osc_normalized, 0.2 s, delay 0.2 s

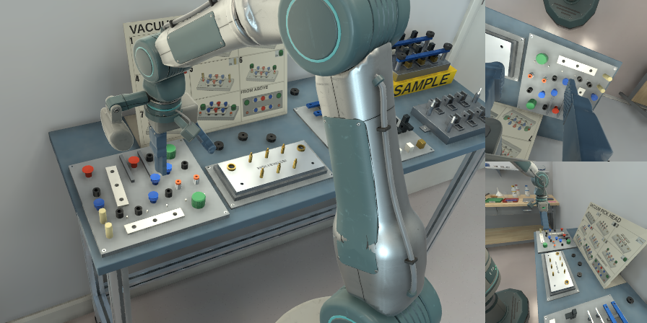R 513 106 134, 0 0 -100, 0 100 0, 90. Camera -151 403 824, 60 -44 -67, -51 -86 11

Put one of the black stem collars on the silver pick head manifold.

[0.001, 0.000, -0.108, 0.000, 0.000, 0.000, -1.00]
